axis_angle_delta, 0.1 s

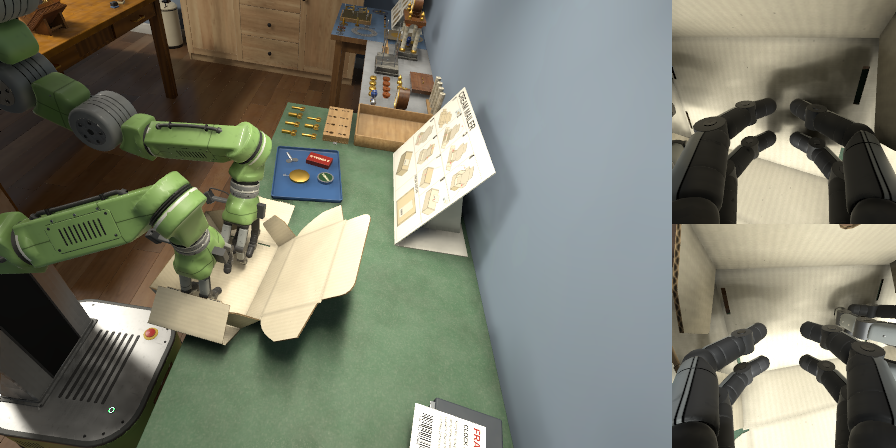R 499 -31 889, 4 24 -97, 13 96 24, 30, tips 18 -23 147, 18 23 147, -18 23 147, -18 -23 146. L 516 75 841, -4 -34 -94, 12 93 -34, 12, tips 19 13 145, 18 -15 147, -18 -15 147, -18 14 146. Base. Camera 716 -446 1495, 1 71 -70, 99 10 12

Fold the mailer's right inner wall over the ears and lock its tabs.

right position: 0.1 -1.9 0.5; rotation: -0.96 0.23 0.15 3.3; gripper: 3.2; thumb: 0.0 -0.1 0.0; index: 0.0 0.0 0.0; middle: 0.0 0.0 0.0; ring: 0.0 -0.1 0.0
left position: -0.1 0.0 -0.9; rotation: -0.32 0.89 -0.34 0.4; gripper: 2.7; thumb: -0.1 1.5 0.5; index: 0.0 0.0 0.0; middle: 0.0 -0.1 0.0; ring: 0.0 0.8 0.3
base: 0.0 0.0 0.0
